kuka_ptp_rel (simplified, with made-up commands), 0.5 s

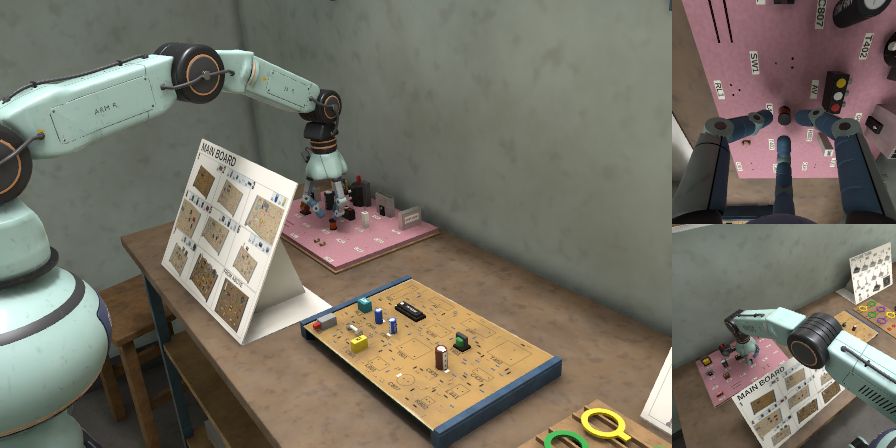R joints -16 72 42 -2 61 46, 655 196 62, 1 0 -100, 87 -49 0, 31, tips 0 -23 146, 20 12 146, -20 12 146. Torso joints 311. Base. Camera 3 -1005 626, 44 80 -40, 85 -52 -9

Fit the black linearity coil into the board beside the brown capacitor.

PTP_REL {A1 0.28, A2 3.38, A3 -3.25, A4 0.23, A5 0.35, A6 -0.90}
GRIP(18.5)
SET_thumb({thumb_x 0.0, thumb_y 6.9, thumb_z 0.0})
SET_index({index_x -6.3, index_y -4.3, index_z 0.1})
SET_middle({middle_x 6.2, middle_y -3.1, middle_z 0.1})
